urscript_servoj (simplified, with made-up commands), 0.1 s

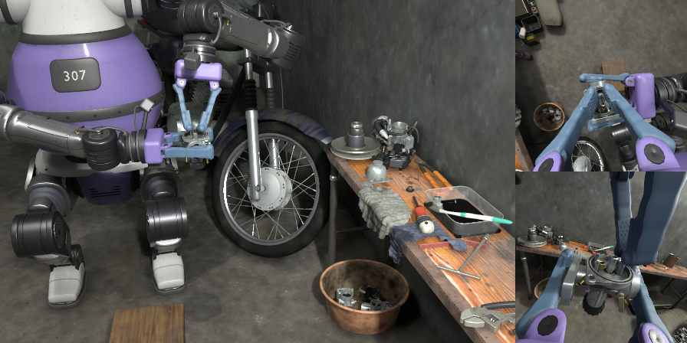R joints 49 -11 -67 51 -40 29 -102, 506 283 209, 10 100 0, 100 -10 1, 84. L joints 53 49 -44 109 65 -93 -132, 524 262 257, 32 -15 -94, 2 -99 17, 8. Torso joints 7. Camera 1535 204 615, -89 16 -42, 19 98 -3
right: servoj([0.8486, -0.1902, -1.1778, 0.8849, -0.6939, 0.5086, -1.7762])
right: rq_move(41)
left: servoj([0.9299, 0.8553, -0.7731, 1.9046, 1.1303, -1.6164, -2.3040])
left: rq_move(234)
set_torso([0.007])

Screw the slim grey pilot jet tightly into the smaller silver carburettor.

right: servoj([0.8502, -0.1906, -1.1800, 0.8838, -0.6943, 0.5082, -1.7731])
right: rq_move(65)
left: servoj([0.9711, 0.7889, -0.7698, 1.8398, 1.1413, -1.7475, -2.0061])
left: rq_move(232)
